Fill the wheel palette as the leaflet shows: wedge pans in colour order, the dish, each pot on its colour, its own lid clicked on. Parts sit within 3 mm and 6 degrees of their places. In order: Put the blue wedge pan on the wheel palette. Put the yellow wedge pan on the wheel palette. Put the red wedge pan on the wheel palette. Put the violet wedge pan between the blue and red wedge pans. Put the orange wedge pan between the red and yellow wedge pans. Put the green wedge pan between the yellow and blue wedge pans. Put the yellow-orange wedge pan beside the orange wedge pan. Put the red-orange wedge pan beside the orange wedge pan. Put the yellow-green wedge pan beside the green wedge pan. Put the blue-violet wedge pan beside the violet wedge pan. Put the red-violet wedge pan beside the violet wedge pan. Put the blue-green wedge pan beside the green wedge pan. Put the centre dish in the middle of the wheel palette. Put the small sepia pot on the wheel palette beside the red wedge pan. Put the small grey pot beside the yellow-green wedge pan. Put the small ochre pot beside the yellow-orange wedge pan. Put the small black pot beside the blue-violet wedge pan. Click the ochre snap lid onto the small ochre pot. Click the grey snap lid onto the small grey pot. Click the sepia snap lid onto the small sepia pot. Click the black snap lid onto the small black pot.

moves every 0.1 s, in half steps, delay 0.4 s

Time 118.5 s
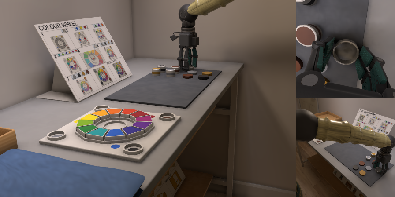C517 R545578624500600500562500578054e630477549

R500464497
R492448481
R481444454
R470450423501500498500e520462488
R459462396e519462487
R454478382e507464488
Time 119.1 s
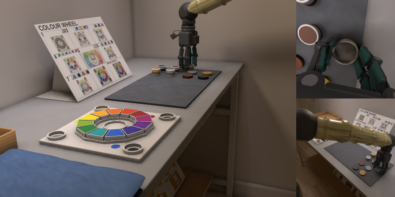C517 R545574624499600500562500578054e631474548

R451490377e497468487
R451498377e489472488
R453500381e482472488
R454502382e475470487
R453502381e469468485
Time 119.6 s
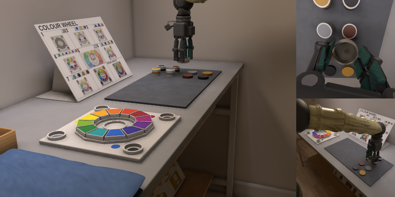C517 R537564602500600501562499578054e635464545

R450500378e461470484
R451500377e456470482
R453500378e450468479
R453500378e445470478
R451500380e439472476
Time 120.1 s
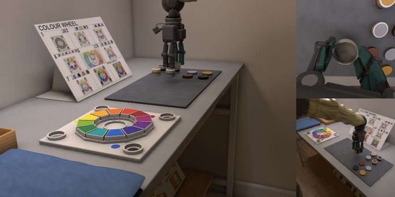C517 R523564566500600501562499578054e627453540

R451500380e435472472
R450500378e430472468
R451500380e427474466
R450500378e425476462
R451500380e423478458
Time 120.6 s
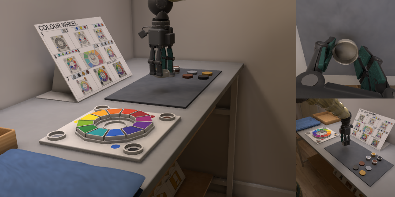C517 R511564537500600501562499578054e615446535

R451500380e422480454
R451498380e421482451
R451500380e420484447
R451502380e419488444
R453504384e422492441
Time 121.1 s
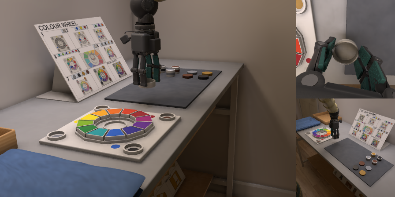C517 R496564501500600501562499578054e590437521

R455510391e425498441
R461516406e431504448
R469522425e441508459
R479526449e456512472
R489528475
